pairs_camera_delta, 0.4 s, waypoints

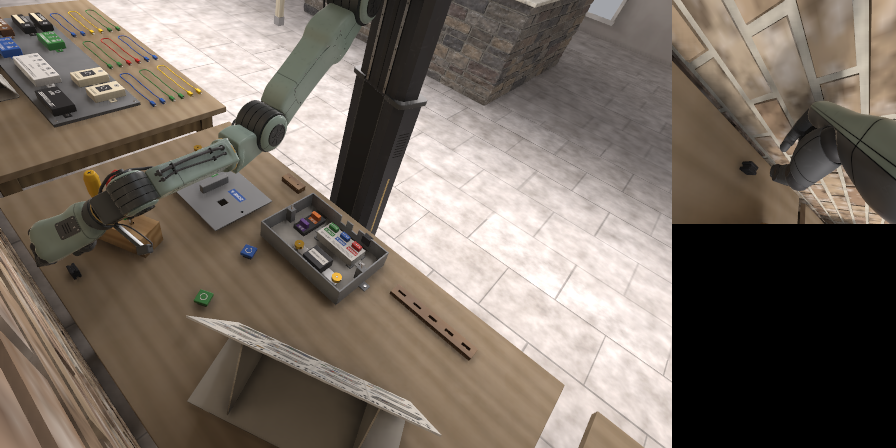R -578 66 824, -53 28 80, -73 34 -60, 14, tips 20 33 149, 20 79 150, 8 52 89, -13 49 80. Base. Camera 835, 17 -69 -71

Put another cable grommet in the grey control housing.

position x=-6 y=+26 z=+26 grip=-1 thumb thumb_x=+0 thumb_y=+0 thumb_z=+0 index index_x=+0 index_y=+0 index_z=+0 middle middle_x=+0 middle_y=+0 middle_z=+0 ring ring_x=+0 ring_y=+0 ring_z=+0 | base forward=+0 left=+0 turn_left=+0.0
